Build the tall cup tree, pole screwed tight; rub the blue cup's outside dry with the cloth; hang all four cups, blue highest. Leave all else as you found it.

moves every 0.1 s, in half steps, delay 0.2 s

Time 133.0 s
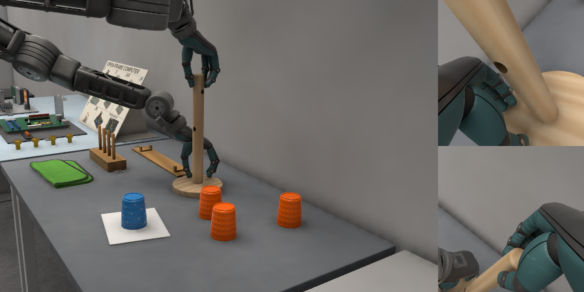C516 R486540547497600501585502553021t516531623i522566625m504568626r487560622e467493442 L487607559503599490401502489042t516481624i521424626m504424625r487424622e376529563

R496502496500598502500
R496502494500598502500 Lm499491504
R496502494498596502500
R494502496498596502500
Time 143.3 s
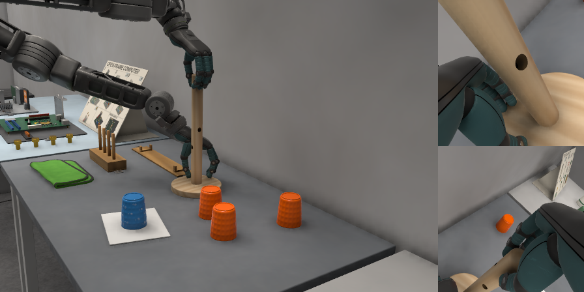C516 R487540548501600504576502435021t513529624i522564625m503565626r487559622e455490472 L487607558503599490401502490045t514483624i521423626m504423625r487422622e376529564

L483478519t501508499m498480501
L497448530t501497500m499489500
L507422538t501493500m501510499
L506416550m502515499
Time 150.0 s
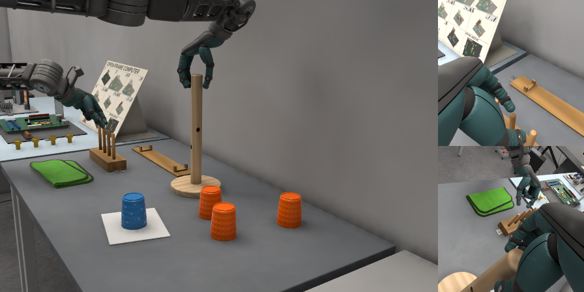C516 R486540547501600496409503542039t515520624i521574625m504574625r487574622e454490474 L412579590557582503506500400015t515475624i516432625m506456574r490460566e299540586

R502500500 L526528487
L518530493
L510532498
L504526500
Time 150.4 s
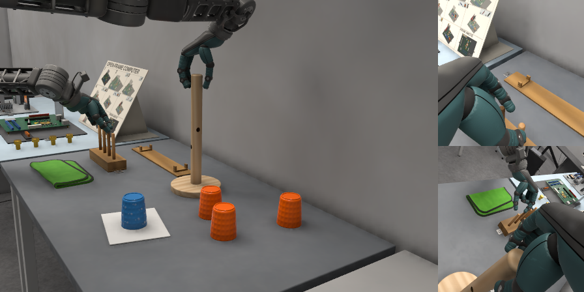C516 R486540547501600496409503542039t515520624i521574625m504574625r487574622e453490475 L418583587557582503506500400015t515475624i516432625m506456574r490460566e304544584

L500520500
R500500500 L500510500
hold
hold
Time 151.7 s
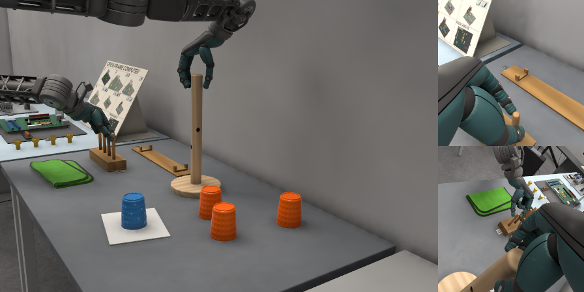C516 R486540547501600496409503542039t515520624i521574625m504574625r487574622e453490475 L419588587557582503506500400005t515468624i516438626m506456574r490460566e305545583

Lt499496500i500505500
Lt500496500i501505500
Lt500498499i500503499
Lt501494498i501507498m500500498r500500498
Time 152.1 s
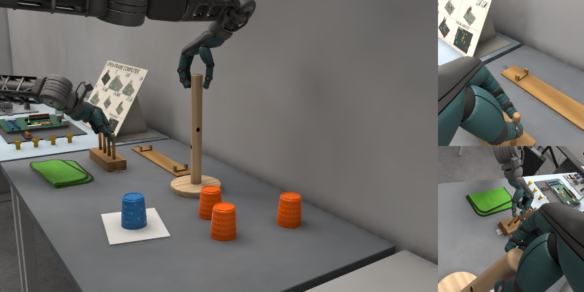C516 R486540547501600496409503542039t515520624i521574625m504574625r487574622e453490475 L419588587557582503506500400000t515464625i516443626m506456574r490460566e305545583

Lt501493497i501507497m500500497r500500497
Lt501492498i501508498m500500497r500500497
Lm500500497r500500497
Lt501492498m500500497r500500497
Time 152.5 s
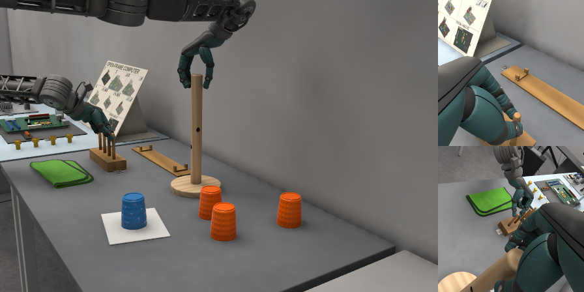C516 R486540547501600496409503542039t515520624i521574625m504574625r487574622e453490475 L419588587557582503506500400000t515464624i516444626m506456572r490460563e305545583

Li501508497m500500497r500500497
Lm500500497r500500497
Lt501491497m500500497r500499497
Lm500500497
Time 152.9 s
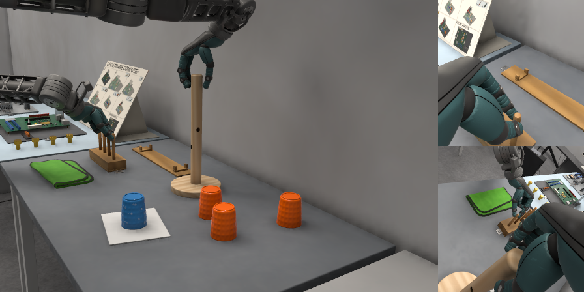C516 R486540547501600496409503542039t515520624i521574625m504574625r487574622e453490475 L419588587557582503506500400000t515464624i516444626m506456568r490460560e305545583

hold
Lt501492498m500499498r500499499
hold
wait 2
Rt500511500i500489500m500489500r501489500 L500488500
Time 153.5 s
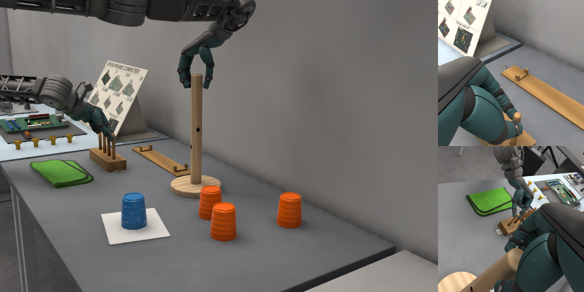C516 R486540547501600496409503542039t515520624i521574625m504574625r487574622e453490475 L419588587557582503506500400000t515464624i516444626m506455564r490458557e305545583

L500472500
Rt500503500i500499500m500499500r500495499 L502454500
R500500500500502500500t501512497i499496498m500499499r500498499 L504446494502502500500e508488514
R500500500500510500500t502523492i499489496m500496497 L517438477510512498500
R500500502500522500500t503529489i499484495m500492497 L529438457518524497500
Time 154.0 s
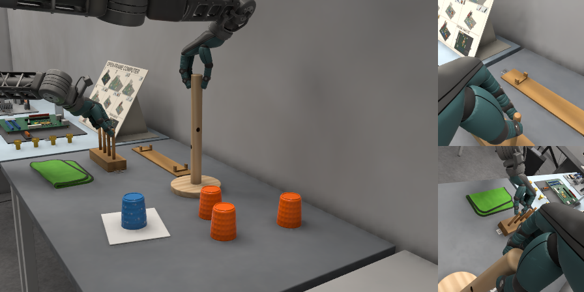C516 R486540547501600496409503542027t515525624i521567625m504567625r488565622e454490474 L419582587557582503506500400000t515464624i516444626m506455564r490458557e305544584

R500500500500532500500t503526490 L534446449520530497500
R502500500502536500500t503526490i499481494m501491497r500498500e532508439 L532458451520532497500
R502498500502538500500 L526468455522532497500
R500498500502538500500 L523476459522530495500
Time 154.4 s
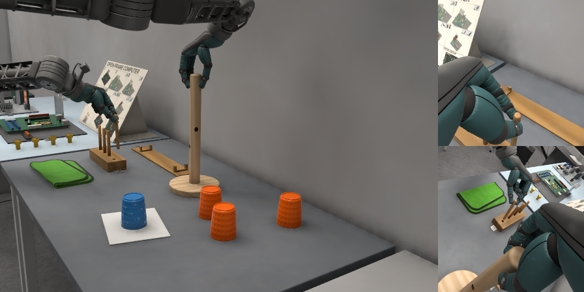C516 R486540547501600495417503556022t515530623i521567625m503566625r488564621e459493465 L424570579559581503490512401000t515464624i516444626m506455564r490458557e309543586

R500498500500538500500 L519480459520530497500e506490512
R502498502500536500500 L519482461520530497500e508488514
R502498502500536500500 L521480463522532497500
R500498500502538500500 L521480463522532495500
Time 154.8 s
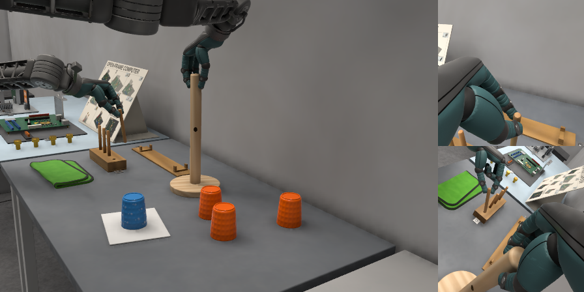C516 R486540547500600495435503576022t514530623i521567625m504566625r488562621e463494455 L429565570561579502469527409000t515464624i516444626m506455564r490458557e311541588

R500496500502538500500 L521480461522532495500
R502496500500538500500 L519480459520530497500
R502498502500538500500 L521480461520530497500
R502498502502538500500 L521480461520532497500
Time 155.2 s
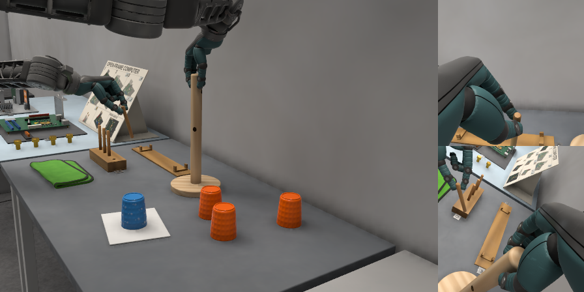C516 R486540548498600496457503590022t514530623i521567625m504566625r488562621e465495447 L433561562564577501451541423000t515464624i516444626m506455564r490458557e312540590

R500496502502536500500e507486470 L521482463522532497500e513484516
R500496500500536500500 L521482463522530497500e516484515
R502496500500538500500 L523484463522530495500e518486513
R502498500500538500500 L525486461520532495500
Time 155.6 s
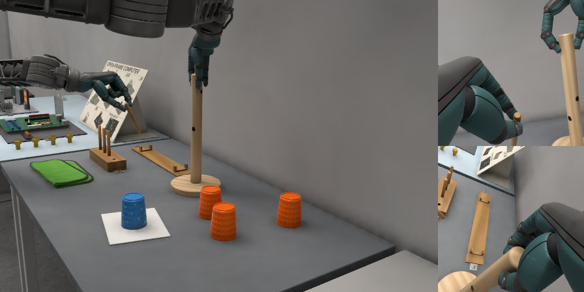C516 R486540548497600497482503598022t514530623i521567625m504566625r488562621e467493441 L438557554565576498437553442000t515464624i516444626m506455564r490458557e315537592

R502498500500538500500 L525488461520532497500
R500496502502536500500t505526490 L527488461520532497500
R500496500500536500500 L527490461520530497500t502491497m500500499r500499499
R502496500500536500500 L527490459522530497500
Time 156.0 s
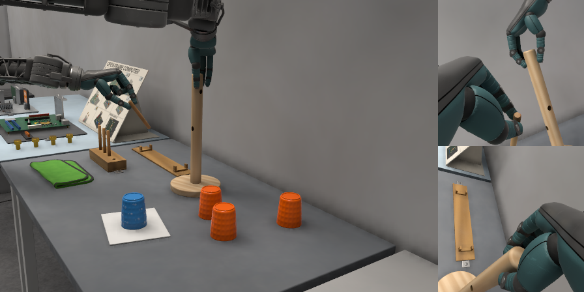C516 R486540548497600497509503600022t514530623i521567625m504566625r488562621e467491437 L443554546567574495429561466000t515464624i516444626m506455564r490458557e320535594

R502496502500534500500 L529490461522532497500
R500498502500530500500 L529490461520532497500e540474513
R500498500500518500500 L527490461520530497500e542472513
R500498500 L529492463520530497500e544472512
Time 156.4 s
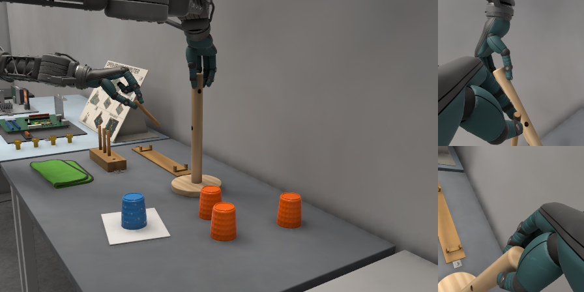C516 R486540548496600498533503594021t516530624i521567625m504565625r488562621e468489437 L449553538567574492426566492000t515463624i516444626m506455564r490457556e327531596

L537500471520528497500e544474508
L541506481516526497500
Rt502526490 L536514495510516498500
L526516507
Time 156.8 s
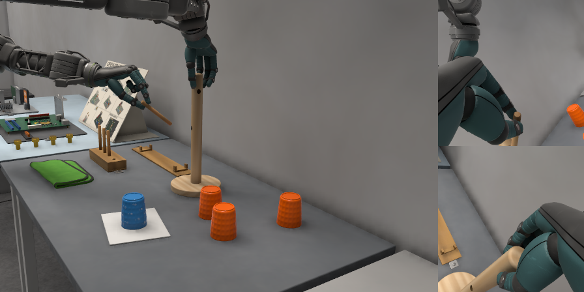C516 R486540548496600498538503592021t516530624i521567625m504565625r488562621e468488436 L455552531567574489428567516000t515463624i516444626m506455564r490457556e336526597

L514512508
hold
hold
hold
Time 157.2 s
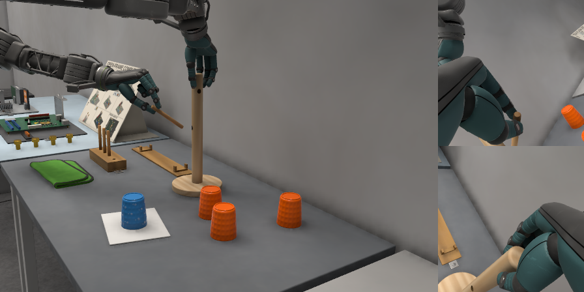C516 R486540548496600498538503592021t516530623i521567625m504565625r488562621e468488437 L460554532566574487429567522000t515463624i516444626m506455564r490457556e338526597

hold
L500500500
R500496500
hold
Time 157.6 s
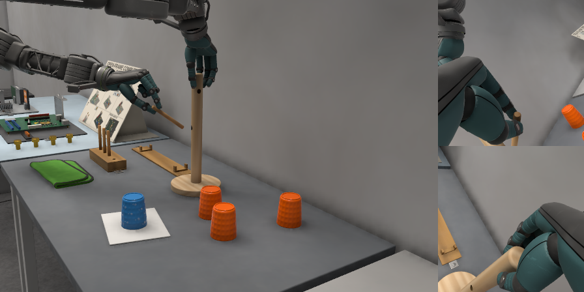C516 R486540548496600498538503592021t516530623i521567625m504565625r488562621e468488437 L460554532566574487429567522000t515463624i516444626m506455564r490457556e338526597

hold
hold
hold
hold
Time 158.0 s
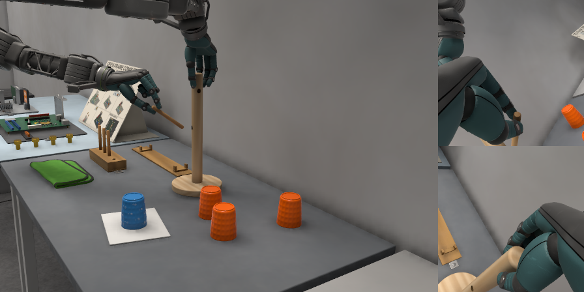C516 R486540548496600498538503592021t516530623i521567625m504565625r488562621e468488436 L460554532566574487429567522000t515463624i516444626m506455564r490457556e338526597

Rt501526490
hold
L500500502
L502500508498504498500
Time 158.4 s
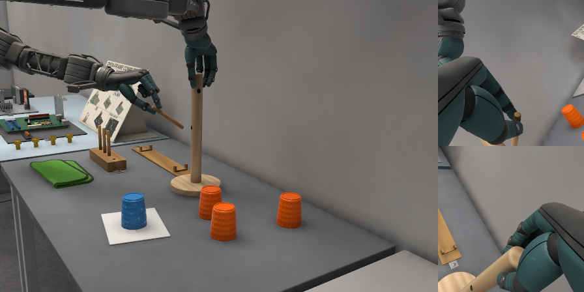C516 R486540548496600498538503592021t515530623i521567625m504566625r488562621e468488436 L460554532566574487429567522000t515463624i516444626m506455564r490457556e338526597

L503500516496506496500
L505502524496510496500
L505500526494512494500t501492498
L505500528494512494500
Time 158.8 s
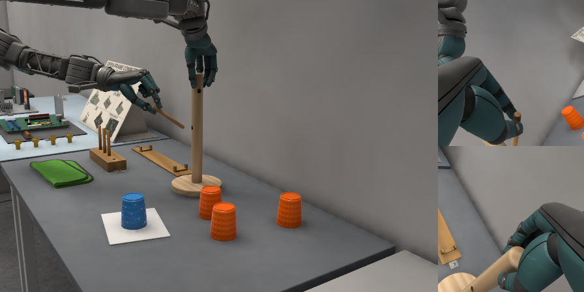C516 R486540548496600498538503592021t515530623i521567625m504566625r488562621e468488436 L460554534567572484431569522000t515463624i516444626m506455564r490457556e336527597

L503502526494510494500
L503500522494508496500
L501502516496506498500
L502500508498504498500
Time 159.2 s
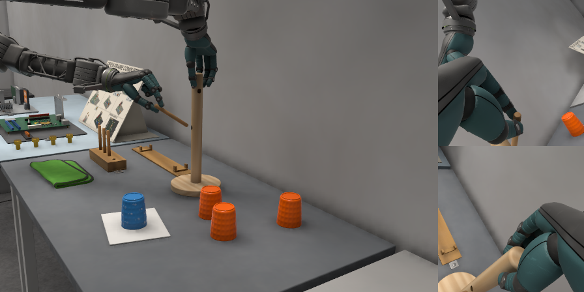C516 R486540548496600498538503592021t515530623i521567625m504566625r488562621e468488436 L461555539568569476436572525000t515463625i516444626m506455564r490457556e333529597

hold
hold
hold
hold
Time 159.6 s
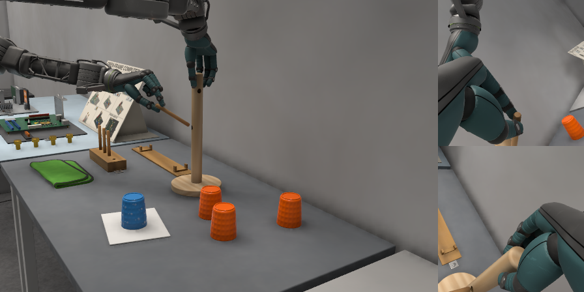C516 R486540548496600498538503592021t515530623i521567625m504566625r488562621e468488436 L461555540568568474437573526000t515463625i516444626m506455564r490457556e332529596

hold
hold
hold
hold
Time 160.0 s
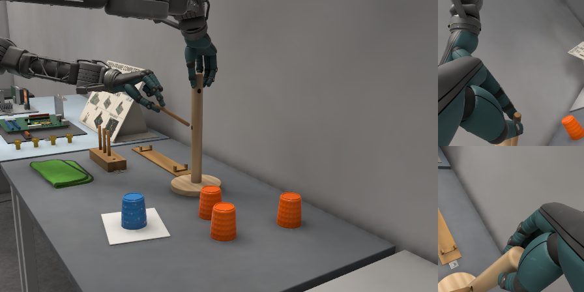C516 R486540548496600498538503592021t515530623i521567625m504566625r488562621e468488436 L461555540568568474437573526000t515463625i516444626m506455564r490457556e332529596

hold
hold
hold
hold
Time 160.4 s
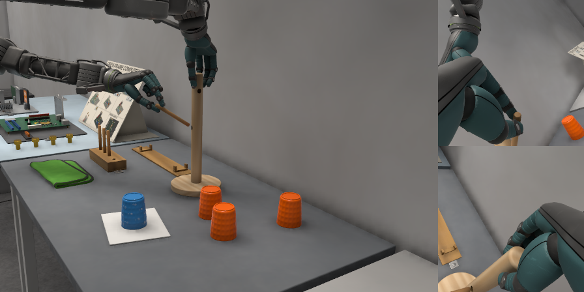C516 R486540548496600498538503592021t515530623i521567625m504566625r488562621e468488436 L461555540568568474437573526000t515463625i516444626m506455564r490457556e332529596

hold
L506500498502498502500
L510500496502496504500
L512502498502496504500
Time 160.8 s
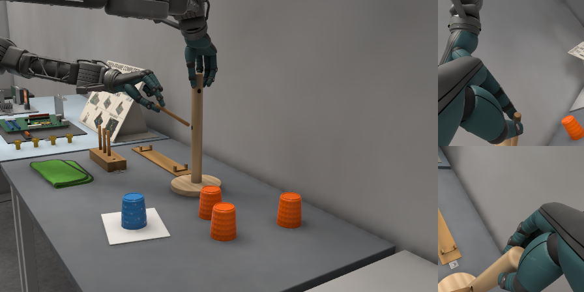C516 R486540548496600498538503592021t515530623i521567625m504566625r488562621e468488436 L461555540568568474437573526000t515463625i516444626m506455564r490457556e333529597

L512506502
L512508504
L512508504
L510508504
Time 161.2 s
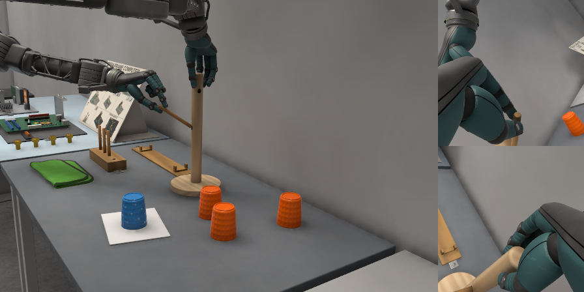C516 R486540548496600498538503592021t515530623i521567625m504566625r488562621e468488436 L464556540567570476435572525000t515463625i516444626m506455564r490457556e336528597

Rt503525491 L508506504
hold
hold
hold
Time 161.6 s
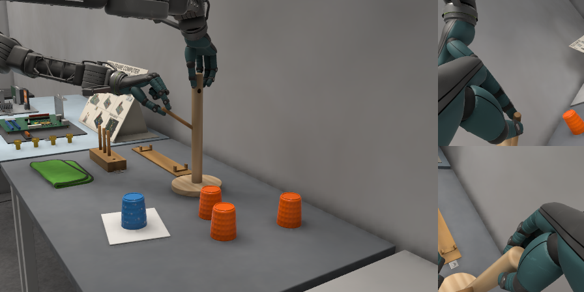C516 R486540548496600498538503592022t515530623i521567625m504566625r488562621e468488436 L465557541567570476435572525000t515463625i516444626m506455564r490457556e337528596

hold
L504502502
L508506504
L514510504
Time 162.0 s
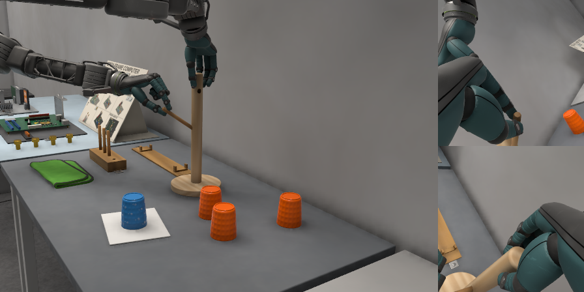C516 R486540548496600498538503592022t515530624i521567625m504566625r488562621e468488436 L465557541567570476435572525000t515463625i516444626m506455564r490457556e337529596

L516510505
L514510506
L512508506
hold
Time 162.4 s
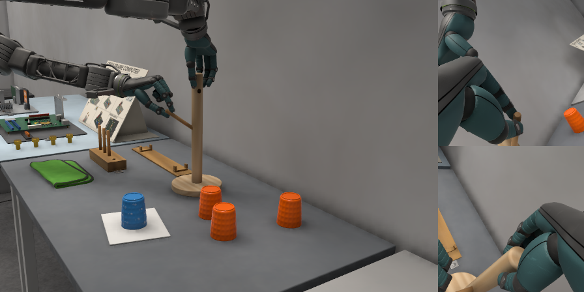C516 R486540548496600498538503592022t515530624i521567625m504566625r488562621e468488436 L468559542567570476435572525000t515463625i516444626m506455564r490457556e338530594

hold
hold
L500500502
hold
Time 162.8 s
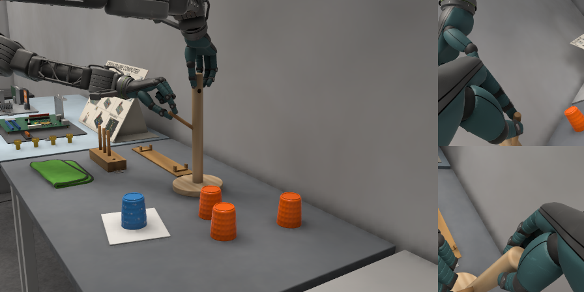C516 R486540548496600498538503592022t515530624i521567625m504566625r488562621e468488436 L469560542567570476435572525000t515463625i516444626m506455564r490457556e339530594

hold
hold
L504502502
L506504502
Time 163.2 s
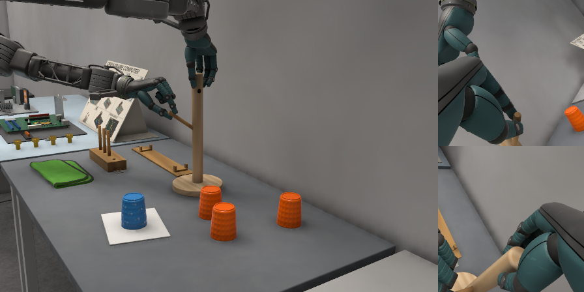C516 R486540548496600498538503592022t515530624i521567625m504566625r488562621e468488436 L469560543567570476435572525000t515463625i516444626m506455564r490457556e339530594

Lt500492497
hold
hold
Rt501513496i499490497m500495498 Lt500496499i501504499
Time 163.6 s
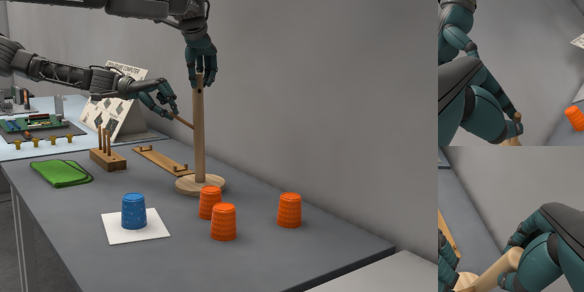C516 R486540548496600498538503592022t515530624i521566625m504566625r488562621e468488436 L470560543567570476435572525000t515463624i516444626m506455564r490457556e339530593

Rt499500500i500499500m500499500 Lt501500500i500499500
Rt500498500i500502500m500502500r500502500 Lt501502500i500498500
Rt500497500i500504500m500505500r500505500 Lt500504500i499496500
R500498500t501492500i500508500m500508500r500511500 Lt500510500i499489500m500500502r500501502
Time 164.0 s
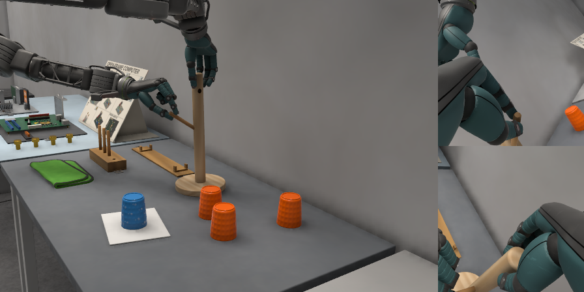C516 R486540548496600498538503592024t514528624i521567625m504566625r488562621e468488436 L470560543567570476435572525001t516464624i516443626m506455564r490457556e339530593

Rm500508500r500510500 Lt499510500i499489500m500503504r500501505
Rt500495500i500502500m501506500 Lt500507500m500501504r500501505
Lt500502500i500498500m500502505r500501506
Rm500499500 Lm500502504r500501505
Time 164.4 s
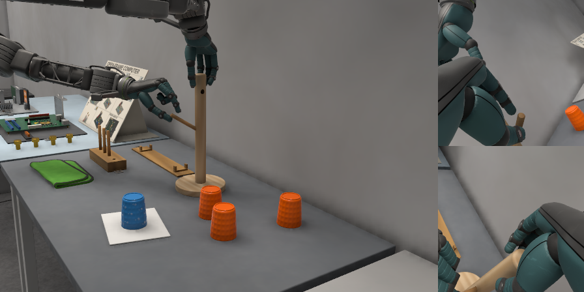C516 R486540548496600498538503592040t515520624i521575625m504576625r488573621e468488436 L470560543567570476435572525014t515474624i515432626m506457566r490458559e339531593

Rm500497500 L500500500m500501504r500501504
L494496498
Rm500498500 L482486491
Rm500498500 L464476493498496500500m500499502
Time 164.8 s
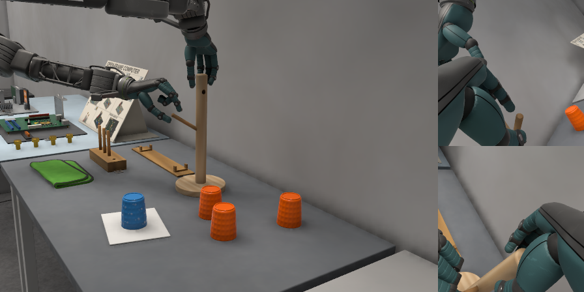C516 R486540548496600498538503592040t515520624i521573625m504576625r488574621e468488436 L470560543567570476435572525015t515475624i515431626m506458571r490459565e339530593

L448470498494492502500
R502500500m499497500 L437474514488484504500
R508500500502500498500 L437480532484476505500m500499501e429502514
R512500500502500496500 L443494542480470505500e428512504
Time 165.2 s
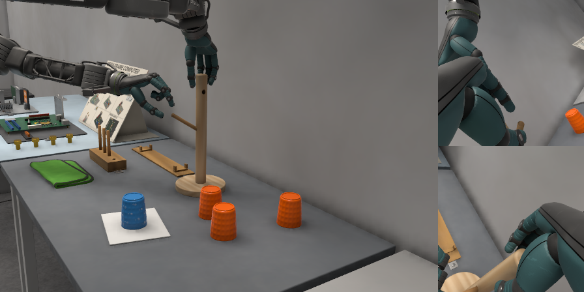C516 R486540548496600498538503592040t515520624i521573625m504575626r488574621e468488436 L462555542568570477433572521015t515475624i515431626m506457573r490459566e330529597

R514500500502500494500 L452504544478468505500e432520492
R510498500502506494500 L459512541478468505500e439528482
R506500500502518498500m501501499 L463516539480468507500
R502500500500528500500m501501500 L463520539480468507500
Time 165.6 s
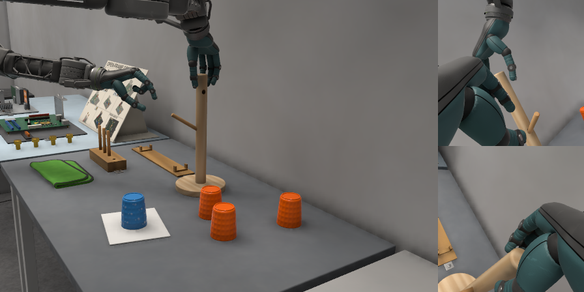C516 R489539548499600500538500592038t515520624i521573625m503572626r488574621e468488436 L451554551570569481429570496016t515475624i515432626m506457574r490459566e317532596

R500498502500534500500e500486510 L465520539480468505500
R498498502500538500500 L465522539480468505500
R500500500500538500500 L465522537480468505500
R500500500500538500500 L465520539478468505500
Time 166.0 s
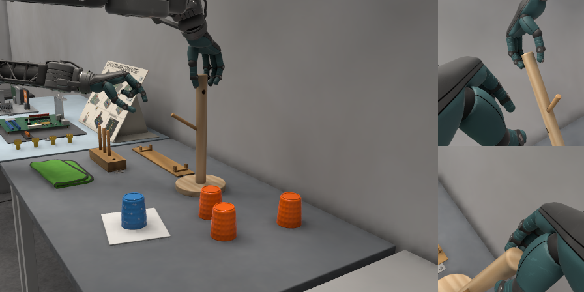C516 R489539548500600500556500583039t515520624i521573625m504573625r488574621e468486438 L443558559570570487430564470016t515475624i515432626m506457574r490459566e307536592

R500500500500538500500 L465520539478468507500
R500500500500538500500 L465520539480470507500
R500500500500538500500 L465520539480468507500e476504491
R500500500500540500500e495492528 L465520537480468505500e478504491
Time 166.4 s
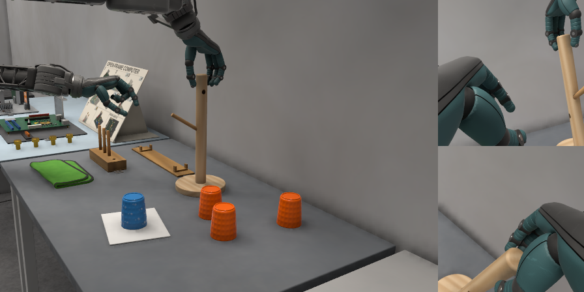C516 R489539548500600501577500564039t515520624i521573625m504573625r488574621e467486441 L436562566569572491437555445016t515475624i515432626m506457574r490459566e300539588

R500500500500540500500 L465520537480468505500e480504491
R502500500500538500500 L465520539480468507500
R500502500498538500500 L467520539480468507500
R500500500498538500500 L467520537480468507500
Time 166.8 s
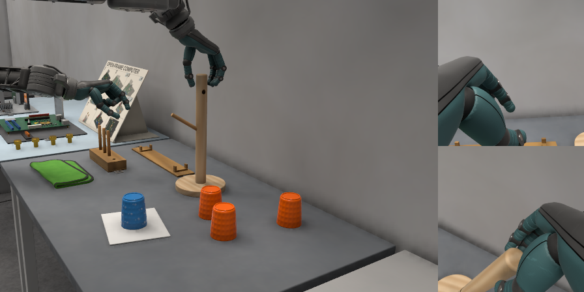C516 R489539548500600501591500541039t515520624i521573625m504573625r488574621e466485447 L428567574568574496449543425016t515475624i515432626m506457574r490459566e296539587

R500500500500538500500 L467520537480468505500
R500500500500538500500 L465520537478468505500
R500502500500538500500 L465520539478468507500e490498496
R500500500500538500500 L465518541480468507500e492496500
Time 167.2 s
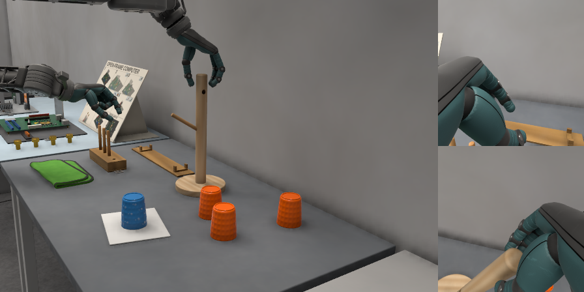C516 R489539548500600500599500515039t515520624i521573625m504573625r488574621e464486454 L421571582565576500466529410016t515475624i515432626m506457574r490459566e293540584

R502500500500538500500 L465518541480468507500
R500500500500538500500e487496538 L465522537480470507500
R500502500500538500500 L467520539480468505500e494504494
R500498500500538500500e483502535 L471518535482472505500
